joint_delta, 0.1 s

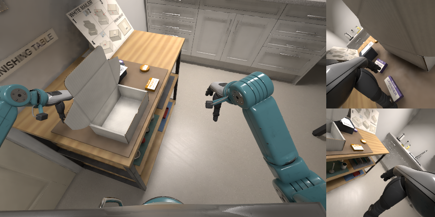R joints 22 21 -21 123 11 -97 28, 461 -195 954, 0 0 -100, 100 0 0, 96, tips 15 -12 123, 21 106 124, 4 106 125. L joints 20 43 -9 89 59 -65 -24, 502 371 878, 0 0 -100, -88 47 0, 96, tips 15 10 124, 21 -104 125, 4 -104 125. Torso joints 361. Base. Camera 123 -2 1407, 58 -1 -81, -2 -100 0

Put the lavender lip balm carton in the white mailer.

R500500500499500500500500 L493488494475497524480495t500495501i500504501m500504500 B500500500
